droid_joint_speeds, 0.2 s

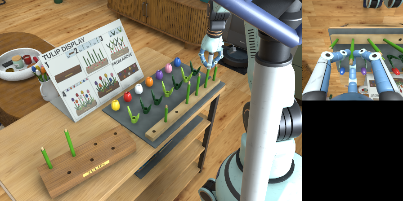R joints 42 18 110 9 45 -106, 320 -298 152, -1 -1 -100, 52 86 -1, 6, tips 0 -13 144, 8 5 143, -9 6 143. Torso joints 216. Base. Camera -118 590 833, 48 -55 -68, -76 -65 0

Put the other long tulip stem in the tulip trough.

[0.01, -0.08, -0.03, -0.01, 0.11, 0.01, 1.00, 0.000, 0.000, 0.000, 0.000, 0.000, 0.000, 0.000, 0.000, 0.000, 0.000, 0.000, 0.000, 0.00]
